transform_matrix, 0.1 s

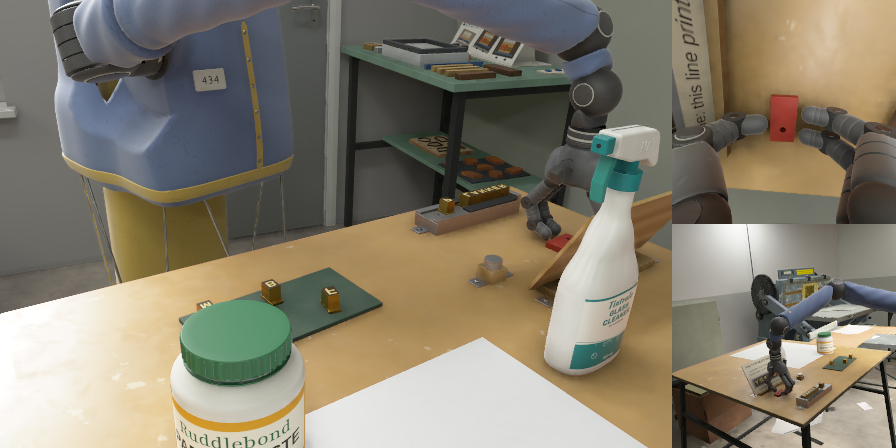R 813 221 8, -1 1 -100, -99 15 1, 38, tips 0 -31 158, 15 29 160, -15 30 160. Base. Camera 1165 -745 456, -62 67 -41, 72 69 2
matrix: -0.149 -0.989 -0.010 0.813 -0.989 0.149 0.007 0.221 -0.005 0.011 -1.000 0.008; gripper: 0.038; thumb: 0.000 -0.031 0.158; index: 0.015 0.029 0.160; middle: -0.015 0.030 0.160
base: 0.000 0.000 0.000

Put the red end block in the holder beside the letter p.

matrix: -0.149 -0.989 -0.009 0.813 -0.989 0.149 0.007 0.221 -0.006 0.010 -1.000 0.009; gripper: 0.032; thumb: 0.000 -0.026 0.158; index: 0.015 0.024 0.160; middle: -0.015 0.025 0.160
base: 0.000 0.000 -0.001
